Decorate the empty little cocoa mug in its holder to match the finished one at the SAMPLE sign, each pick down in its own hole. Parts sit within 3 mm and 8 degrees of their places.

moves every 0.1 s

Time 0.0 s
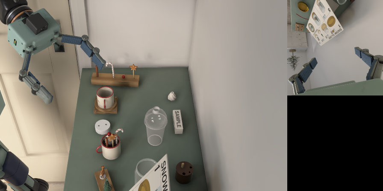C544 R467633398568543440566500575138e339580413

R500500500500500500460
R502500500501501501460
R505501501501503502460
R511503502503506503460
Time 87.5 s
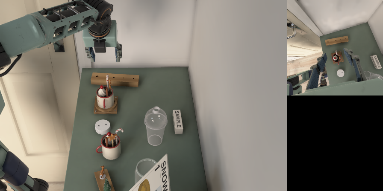C544 R471688493500589545600500501069e424607389

R500501500
hold
hold
hold
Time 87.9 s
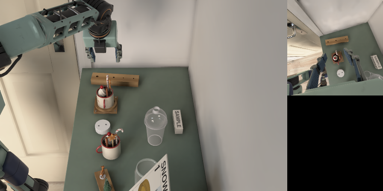C544 R471688493500589545600500501070e424607389

hold
hold
hold
hold
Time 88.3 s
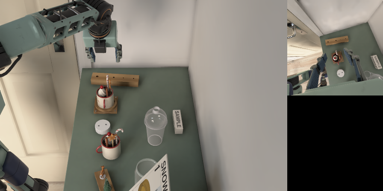C544 R471688493500589545600500501070e424607389

done
